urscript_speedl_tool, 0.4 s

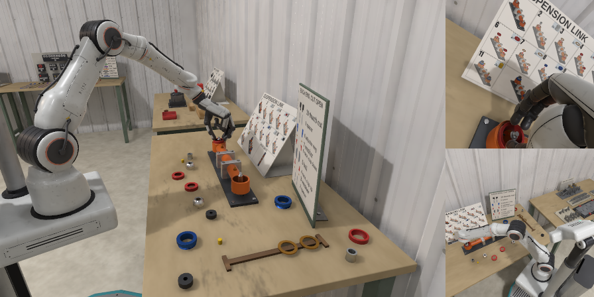R -32 444 1237, 0 100 0, 100 0 4, 28, tips 22 44 175, 33 91 177, 8 95 177, -15 61 79, -31 59 72. Base. Camera 549, -1 38 93, 100 3 0

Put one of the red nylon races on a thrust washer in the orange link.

speedl(in_tool([0.000, 0.000, 0.017, 0.00, 0.00, 0.00]), a=5)
rq_move(231)
set_thumb([0.000, 0.000, 0.000])
set_index([0.000, 0.000, 0.000])
set_middle([0.000, 0.000, 0.000])
set_ring([0.000, 0.000, 0.000])
set_little([0.000, 0.000, 0.000])
set_base([0.000, 0.000, 0.000])
